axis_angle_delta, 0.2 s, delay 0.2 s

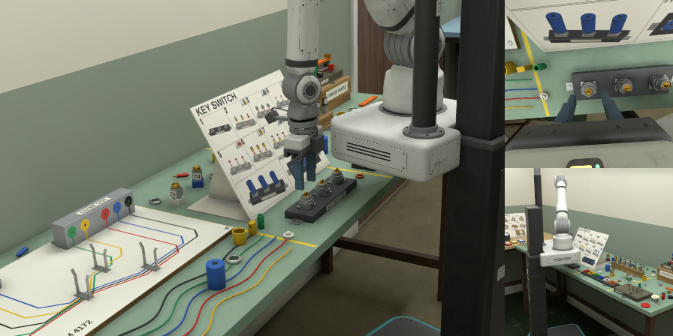R 138 304 89, 0 -1 -100, 28 -96 1, 48. Base. Camera -903 1363 683, 71 -61 -35, -67 -74 -6

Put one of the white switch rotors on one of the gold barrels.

position: 0.0 0.0 0.0
base: -2.3 0.0 0.0
